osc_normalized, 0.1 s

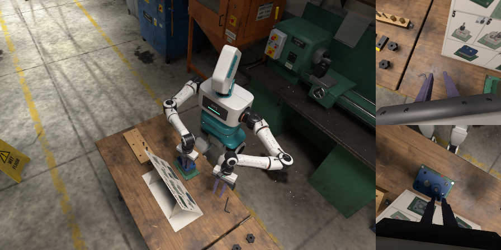R 478 83 992, 0 0 -100, -12 99 0, 21. L 488 341 999, 33 8 -94, 22 -98 0, 32. Base. Camera 1111 630 2310, -50 -44 -75, -69 72 4

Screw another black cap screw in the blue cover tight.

[0.000, 0.000, 0.000, 0.004, 0.001, 0.357, 0.67, 0.000, 0.000, 0.000, 0.000, 0.000, 0.000, 0.50, 0.000, 0.000, 0.000]
